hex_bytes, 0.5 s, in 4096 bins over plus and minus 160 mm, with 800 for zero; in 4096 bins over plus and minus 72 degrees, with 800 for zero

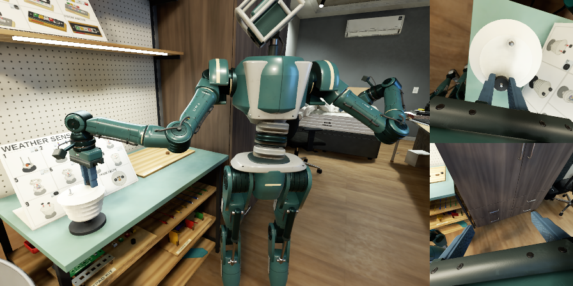R 700 162 1170, -52 53 67, 68 -22 70, 110. L -413 356 655, 0 100 0, -87 0 49, 24. Base. Camera 504, 0 31 95, 100 -1 0

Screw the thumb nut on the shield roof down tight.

8008008008008008000007FF8027DA8008007F9ADD800800800
